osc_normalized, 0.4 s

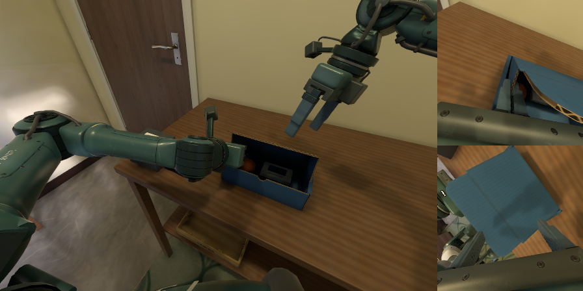R 472 -55 212, -12 26 -96, 79 -57 -25, 97. L 484 103 101, 83 -14 -54, -11 -99 8, 2. Base. Head 18 39. Camera 111 26 419, 74 23 -63, 30 -95 0

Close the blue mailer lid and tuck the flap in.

[-0.065, 0.143, -0.006, -0.019, 0.222, 0.384, -0.76, 0.000, 0.000, 0.000, 0.000, 0.000, 0.000, 0.99, 0.000, 0.000, 0.000, 0.000, 0.000]
